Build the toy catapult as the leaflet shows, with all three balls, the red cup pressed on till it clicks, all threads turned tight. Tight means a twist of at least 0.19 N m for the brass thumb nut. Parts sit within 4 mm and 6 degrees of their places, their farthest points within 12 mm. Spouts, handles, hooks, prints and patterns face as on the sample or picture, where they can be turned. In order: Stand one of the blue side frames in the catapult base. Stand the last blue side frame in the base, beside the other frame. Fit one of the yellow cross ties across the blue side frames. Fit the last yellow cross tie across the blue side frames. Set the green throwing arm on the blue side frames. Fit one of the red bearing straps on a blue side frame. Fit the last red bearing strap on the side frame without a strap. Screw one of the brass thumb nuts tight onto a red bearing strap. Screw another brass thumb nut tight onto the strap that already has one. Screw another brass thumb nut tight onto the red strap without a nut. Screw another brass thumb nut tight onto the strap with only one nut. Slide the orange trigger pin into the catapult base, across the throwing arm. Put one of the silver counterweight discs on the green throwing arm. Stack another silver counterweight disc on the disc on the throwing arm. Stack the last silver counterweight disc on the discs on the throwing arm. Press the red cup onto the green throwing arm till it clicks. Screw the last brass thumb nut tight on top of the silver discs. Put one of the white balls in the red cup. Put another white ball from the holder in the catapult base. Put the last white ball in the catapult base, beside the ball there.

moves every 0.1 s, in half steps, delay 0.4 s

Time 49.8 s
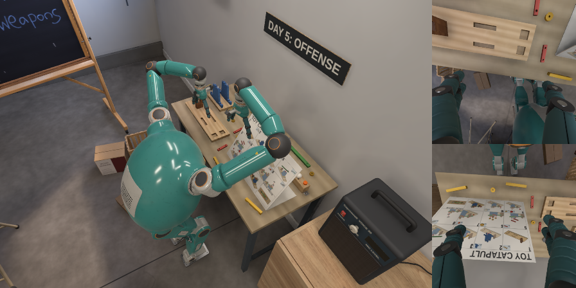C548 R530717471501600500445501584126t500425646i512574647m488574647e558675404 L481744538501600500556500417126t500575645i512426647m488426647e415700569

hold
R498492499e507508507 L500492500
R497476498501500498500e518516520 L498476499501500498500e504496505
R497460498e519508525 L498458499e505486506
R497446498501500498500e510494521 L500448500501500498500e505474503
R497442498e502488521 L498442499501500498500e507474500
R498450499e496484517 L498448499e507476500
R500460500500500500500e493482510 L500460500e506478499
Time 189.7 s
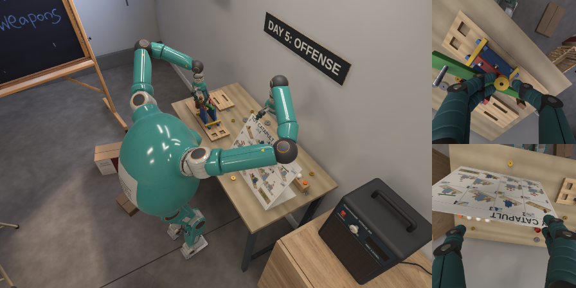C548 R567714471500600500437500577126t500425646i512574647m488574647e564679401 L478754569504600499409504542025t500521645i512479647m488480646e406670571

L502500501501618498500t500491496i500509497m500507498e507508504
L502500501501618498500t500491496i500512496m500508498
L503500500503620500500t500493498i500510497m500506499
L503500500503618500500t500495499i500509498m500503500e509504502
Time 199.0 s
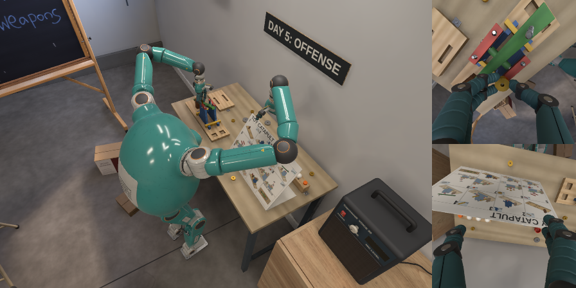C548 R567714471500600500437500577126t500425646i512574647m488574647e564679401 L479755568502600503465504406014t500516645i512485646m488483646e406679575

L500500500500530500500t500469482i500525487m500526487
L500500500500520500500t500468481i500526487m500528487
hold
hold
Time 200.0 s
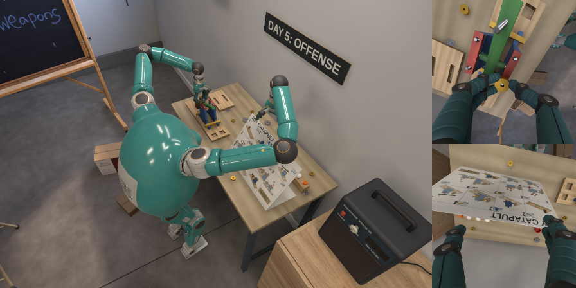C548 R567714471500600500437500577126t500425646i512574647m488574647e564679401 L479755567503600502436504423014t500515644i512486646m488483646e405679575

L491472471500494500500i500499500
L483484443500486500500t500501501i500497501
L479494419499482502500t500502501m500500501
L480500404499478502500e515484497
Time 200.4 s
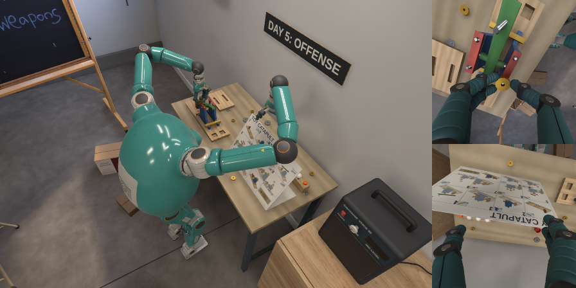C548 R567714471500600500437500577126t500425646i512574647m488574647e564679401 L479753567503600502435504424019t500519645i512483646m488481647e405678575

L495510395499474502500e542478497
L515518397497474500500
L533526402497476500500
L545528410497476500500
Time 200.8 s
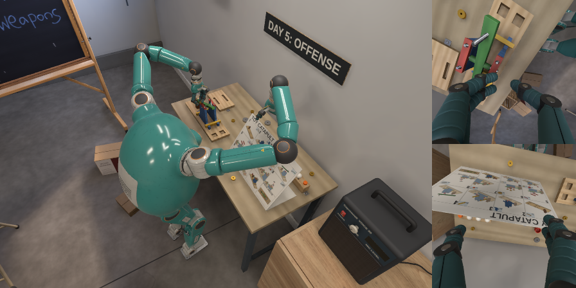C548 R567714471500600500437500577126t500425646i512574647m488574647e564679401 L476749556503600503442504419022t500520645i512481646m488480646e403676574

L551530409497476500500e622498478
L552530408497476500500e622500468
L554530409500474500500e620502458
L553530411500474500500e614508450
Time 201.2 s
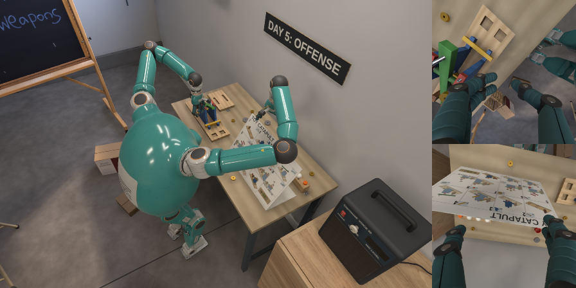C548 R567714471500600500437500577126t500425646i512574647m488574647e564679401 L478752534503600502458503409023t500520645i512481647m488480647e418673573

L553530411498476499500e605512445
L551532412497476500500e599516437
L553530411498476499500
L553530411498476499500
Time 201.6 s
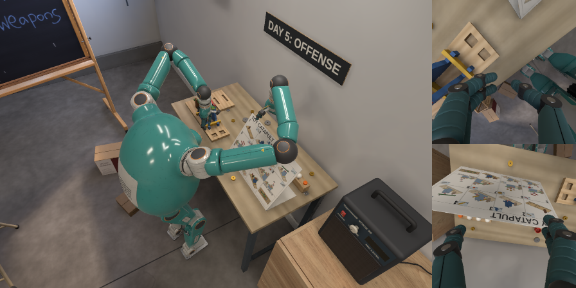C548 R567714471500600500437500577126t500425646i512574647m488574647e564679401 L490759514501600502475502403023t500520645i512481647m488480647e445673566

L553532411498476499500
L553530411500476500500
L553530411500478500500
L551530409497478500500e553530414
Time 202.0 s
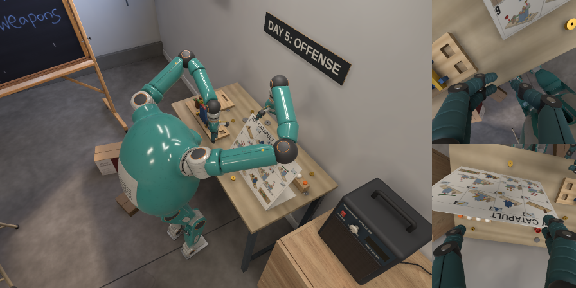C548 R567714471500600500437500577126t500425646i512574647m488574647e564679401 L501766495501600501493501400023t500520645i512481647m488480647e467676552

L551530409497476500500
L551532412498476499500
L545538423498480499500
L536540439500484500500
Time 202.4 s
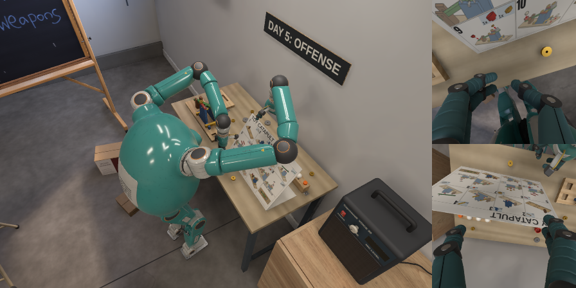C548 R567714471500600500437500577126t500425646i512574647m488574647e564679401 L513773475500600501511501401023t500520645i512481647m488480647e482683535

L523540464500490500500
L507534485
L501520498
hold
